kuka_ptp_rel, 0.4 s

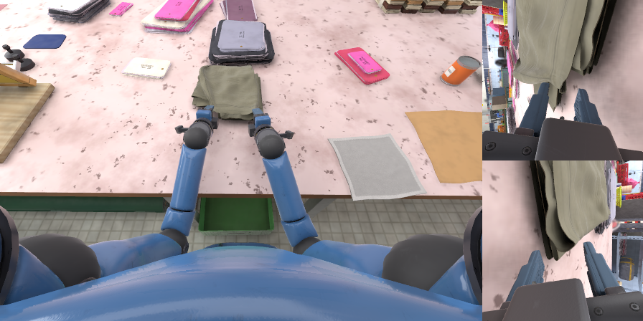R joints -21 5 115 -13 -57 -77, 614 -59 70, 88 13 -45, 45 7 89, 55. L joints -12 7 108 -9 -52 -81, 658 124 55, 89 -6 -44, -44 3 -90, 36. Torso joints 491. Base. Head 0 60. Camera 97 0 651, 50 0 -87, 0 -100 0

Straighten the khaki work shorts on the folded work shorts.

R: PTP_REL {A1 0.04, A2 0.07, A3 -0.15, A4 0.05, A5 0.04, A6 -0.02}
L: PTP_REL {A1 0.53, A2 3.58, A3 -5.24, A4 0.42, A5 1.66, A6 -0.31}
